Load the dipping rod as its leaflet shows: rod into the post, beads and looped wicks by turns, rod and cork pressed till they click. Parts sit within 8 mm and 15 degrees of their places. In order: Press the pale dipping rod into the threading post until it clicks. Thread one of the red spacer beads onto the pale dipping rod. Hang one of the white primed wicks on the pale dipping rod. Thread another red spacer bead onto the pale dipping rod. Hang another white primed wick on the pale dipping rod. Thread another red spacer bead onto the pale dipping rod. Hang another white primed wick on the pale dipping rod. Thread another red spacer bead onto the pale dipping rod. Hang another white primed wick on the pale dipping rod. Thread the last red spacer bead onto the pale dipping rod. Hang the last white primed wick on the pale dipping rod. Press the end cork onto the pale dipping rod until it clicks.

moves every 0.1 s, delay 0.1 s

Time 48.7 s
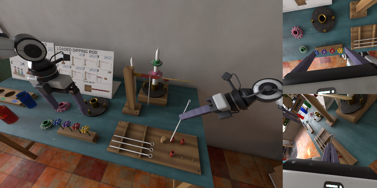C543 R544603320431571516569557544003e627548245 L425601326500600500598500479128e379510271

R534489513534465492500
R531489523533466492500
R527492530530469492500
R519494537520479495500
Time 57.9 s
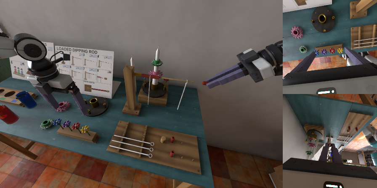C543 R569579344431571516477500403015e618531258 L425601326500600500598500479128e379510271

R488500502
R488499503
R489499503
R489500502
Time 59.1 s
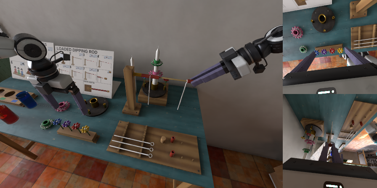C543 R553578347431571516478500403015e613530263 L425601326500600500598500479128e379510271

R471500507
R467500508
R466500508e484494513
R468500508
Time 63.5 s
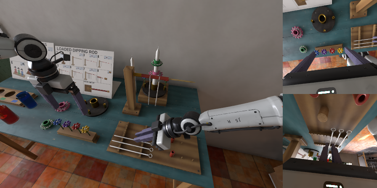C543 R494632311431571516477500403014e595536277 L425601326500600500598500479128e379510271

R500515500
R500508500
hold
hold
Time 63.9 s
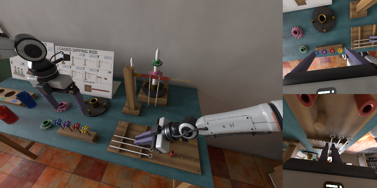C543 R494638311431571516477500403014e594542278 L425601326500600500598500479128e379510271

R500500500500499500486
R500500500
hold
hold
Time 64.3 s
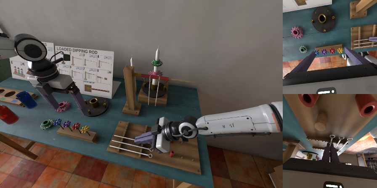C543 R494638311431571515478500402003e595543277 L425601326500600500598500479128e379510271

hold
hold
R501489500
R503477500501500500500
R508467500504496499500
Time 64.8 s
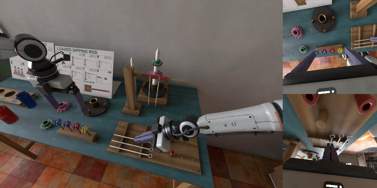C543 R495634311431571516478500402003e595541277 L425601326500600500598500479128e379510271

R513462500509490498500
R521464502519480496500
R528470503528471494500
R533478504532466493500
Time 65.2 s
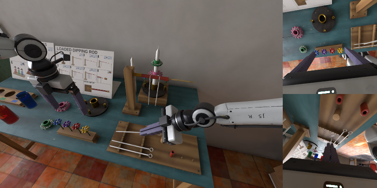C543 R501620311431571516494517402003e604534271 L425601326500600500598500479128e379510271

R536484506534465492500
R538487507534465492500
R538488506534465492500
R537488506534465492500
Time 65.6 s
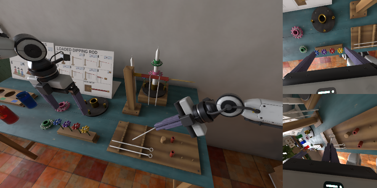C543 R519611314431571516550562439003e618541258 L425601326500600500598500479128e379510271

R537488506534464492500
R538488506534464492500
R538488506534465493500
R537488508534465492500
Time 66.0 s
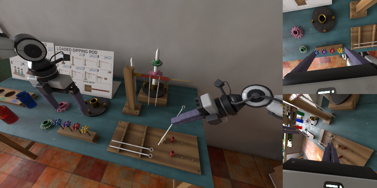C543 R535606316431571516573568509003e625546247 L425601326500600500598500479128e379510271

R537488509535464492500
R536488512534464492500
R535489517534465492500
R531490524533466492500
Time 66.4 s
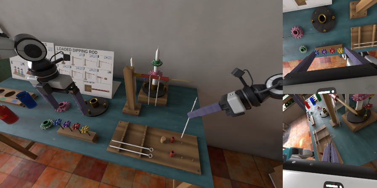C543 R552600321431571516555538574003e628549242 L425601326500600500598500479128e379510271

R526492532530470493500e490501519
R518495538520480495500
R512497539510490497500
R504498533504496498500
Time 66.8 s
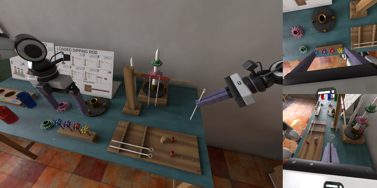C543 R562597336430570515524503597003e624550249 L425601326500600500598500479128e379510271

R498498526
R495499516501501499500
R495500508
hold
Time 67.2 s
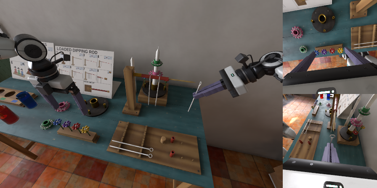C543 R561597345431571515522500598003e616550260 L425601326500600500598500479128e379510271

R499500501
hold
hold
R495500501
R491499501
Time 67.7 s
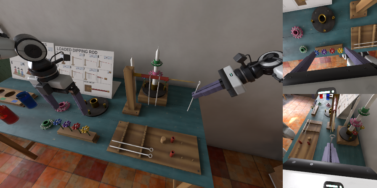C543 R561597345431571516522500597003e616550260 L425601326500600500598500479128e379510271

R489499501
R489499502
R488500503500500501500
R486501504
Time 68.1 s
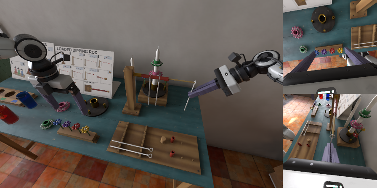C543 R556597346431571516522500597003e615550261 L425601326500600500598500479128e379510271

R486501504
R487501503
R489500502
R492501501500500500529
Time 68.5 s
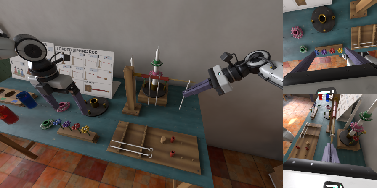C543 R550597348431570516522500597003e612550263 L425601326500600500598500479128e379510271

hold
hold
R500500500
hold
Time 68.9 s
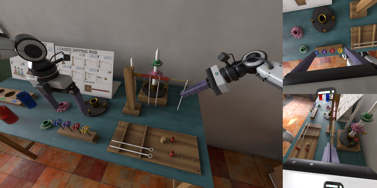C543 R548597348431570516522500597009e612550264 L425601326500600500598500479128e379510271

hold
hold
hold
R509500496
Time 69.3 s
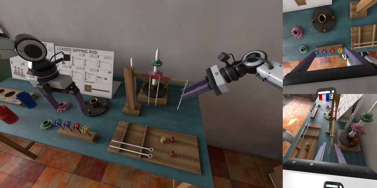C543 R548597348431570516522500597032e612550264 L425601326500600500598500479128e379510271

R517501491
R516505480
R509509470
R497513464e522502471
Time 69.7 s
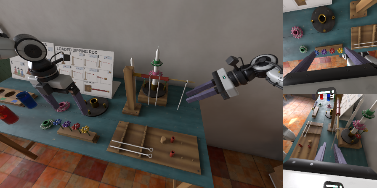C543 R554599341431570516522500597032e616551259 L425601326500600500598500479128e379510271

R486516461
R482518459
R482518459
R482518459
